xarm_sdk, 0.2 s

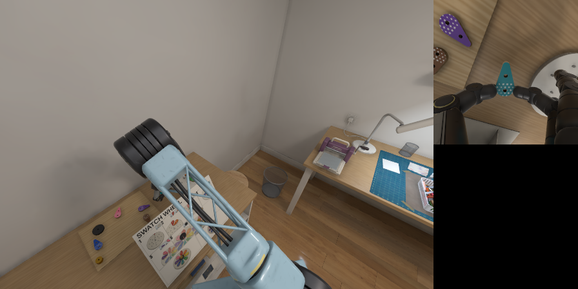R 712 378 868, 7 -3 -100, 88 -47 8, 27, tips 0 -28 158, 30 99 175, 0 23 160, -30 102 173. Base. Camera 25 187 1758, 77 -15 -63, -19 -98 0
arm.set_servo_cartesian([711.6, 377.8, 868.0, 175.5, -0.4, 62.0])
arm.set_gripper_position(152)
arm.move_thumb(0.0, -27.6, 158.0)
arm.move_index(30.3, 98.7, 175.0)
arm.move_middle(0.0, 22.8, 160.1)
arm.move_ring(-30.3, 102.1, 173.2)
base.move(0.0, 0.0, 0.0)

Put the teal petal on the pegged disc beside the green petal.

arm.set_servo_cartesian([741.2, 319.2, 867.7, 175.3, 0.1, 45.5])
arm.set_gripper_position(69)
arm.move_thumb(0.0, -21.9, 155.7)
arm.move_index(30.3, 97.2, 175.8)
arm.move_middle(0.0, 13.8, 156.1)
arm.move_ring(-30.3, 98.1, 175.2)
